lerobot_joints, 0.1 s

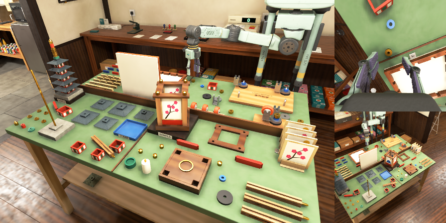R joints 89 98 -80 65 93 -102 -88, 578 -525 82, 0 0 -100, 91 -42 0, 62. Torso joints 595. Base. Camera 1796 -100 642, -74 -38 -56, -43 90 -5
{"j1.pos": 88.8, "j2.pos": 98.1, "j3.pos": -80.2, "j4.pos": 64.5, "j5.pos": 93.3, "j6.pos": -102.2, "j7.pos": -88.4, "grip.pos": 51, "t1.pos": 594.5, "forward.pos": 0.0, "left.pos": 0.0, "turn_left.pos": 0.0}

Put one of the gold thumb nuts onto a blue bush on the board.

{"j1.pos": 88.7, "j2.pos": 98.0, "j3.pos": -80.2, "j4.pos": 64.4, "j5.pos": 93.4, "j6.pos": -102.4, "j7.pos": -88.7, "grip.pos": 51, "t1.pos": 594.5, "forward.pos": 0.1, "left.pos": -0.2, "turn_left.pos": 0.0}
